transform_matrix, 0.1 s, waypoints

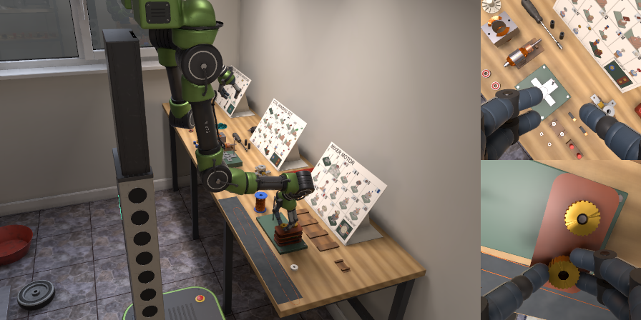R 431 -159 99, 0 -1 -100, 40 -92 1, 18, tips 0 -18 144, 12 16 146, -12 19 146. L 438 545 404, 32 27 -91, 73 -68 5, 32, tips 0 25 145, 12 -24 147, -12 -24 147. Base. Camera -198 -1322 1074, 31 83 -47, 94 -34 3
right matrix: 0.917 0.399 0.002 0.431 0.399 -0.917 -0.005 -0.159 0.000 0.006 -1.000 0.099; gripper: 0.018; thumb: 0.000 -0.018 0.144; index: 0.012 0.016 0.146; middle: -0.012 0.019 0.146
left matrix: 0.603 0.730 0.321 0.438 0.678 -0.681 0.275 0.545 0.419 0.052 -0.907 0.404; gripper: 0.032; thumb: 0.000 0.025 0.145; index: 0.012 -0.024 0.147; middle: -0.012 -0.024 0.147
base: 0.000 0.000 0.000

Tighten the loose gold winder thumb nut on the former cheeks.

right matrix: 0.999 -0.040 0.005 0.431 -0.040 -0.999 -0.004 -0.158 0.005 0.003 -1.000 0.098; gripper: 0.003; thumb: 0.000 -0.005 0.139; index: 0.012 0.007 0.143; middle: -0.012 0.007 0.142
left matrix: 0.611 0.722 0.326 0.437 0.673 -0.690 0.267 0.545 0.417 0.056 -0.907 0.404; gripper: 0.031; thumb: 0.000 0.024 0.145; index: 0.012 -0.024 0.146
